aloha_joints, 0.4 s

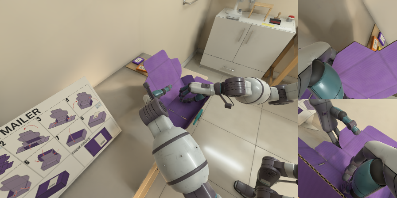R joints 51 22 -43 118 -4 -63 38, 719 28 827, 44 13 -89, 85 25 46, 1, tips 22 49 153, 30 71 154, 6 70 154. L joints 67 38 -34 89 86 -58 82, 823 105 904, -5 -99 -14, -69 -7 72, 75, tips 21 -11 154, 30 -106 155, 6 -106 154. Torso joints 414. Base. Camera 581 588 1416, 38 -56 -74, -82 -58 2
[1.165, 0.658, -0.592, 1.561, 1.501, -1.017, 1.439, 0.63, 0.021, -0.011, 0.154, 0.030, -0.106, 0.155, 0.006, -0.106, 0.154, 0.893, 0.392, -0.744, 2.052, -0.064, -1.093, 0.670, 0.01, 0.022, 0.049, 0.153, 0.030, 0.071, 0.154, 0.006, 0.070, 0.154, 0.414, 0.000, 0.000, 0.000]

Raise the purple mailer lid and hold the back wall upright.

[1.053, 0.710, -0.551, 1.719, 1.408, -0.850, 1.286, 0.61, 0.022, -0.011, 0.154, 0.029, -0.105, 0.155, 0.006, -0.105, 0.154, 0.888, 0.393, -0.748, 2.040, -0.066, -1.086, 0.671, 0.23, 0.022, 0.023, 0.157, 0.030, 0.070, 0.154, 0.006, 0.070, 0.154, 0.414, 0.000, 0.000, -0.001]
